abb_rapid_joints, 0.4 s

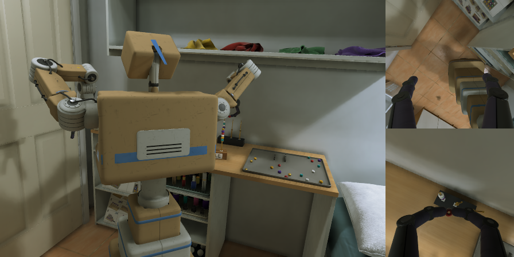R joints -20 131 -1 80 -39 24 -136, 470 -630 183, 44 -18 -88, -37 -93 0, 8, tips 0 -14 130, 0 11 131. L joints 122 26 -105 98 -84 25 -110, 409 216 136, 0 0 -100, 0 -100 0, 126, tips 0 75 146, 0 -74 147. Torso joints 387. Base. Camera -936 276 521, 88 -41 -25, -41 -91 5
T_ROB_R: MoveAbsJ [-20.5,130.9,-1.0,80.0,-38.9,23.9,-135.6], vmax, fine, tool0;
T_ROB_R: g_MoveTo 8.2;
T_ROB_R: Set_thumb [0.0,-13.8,129.6];
T_ROB_R: Set_index [0.0,11.0,130.5];
T_ROB_L: MoveAbsJ [121.9,25.5,-105.4,97.8,-84.0,24.8,-109.9], vmax, fine, tool0;
T_ROB_L: g_MoveTo 126.1;
T_ROB_L: Set_thumb [0.0,74.6,146.0];
T_ROB_L: Set_index [0.0,-74.0,146.6];
Set_torso [387.4];
Set_base [0.0,0.0,0.0];

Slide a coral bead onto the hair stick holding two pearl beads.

T_ROB_R: MoveAbsJ [-25.6,131.8,0.9,75.5,-34.2,27.5,-139.8], vmax, fine, tool0;
T_ROB_R: g_MoveTo 0.0;
T_ROB_R: Set_thumb [0.0,-9.1,126.9];
T_ROB_R: Set_index [0.0,3.2,126.6];
T_ROB_L: MoveAbsJ [121.9,25.6,-105.4,97.9,-84.0,24.8,-109.8], vmax, fine, tool0;
Set_base [0.2,0.1,0.0];
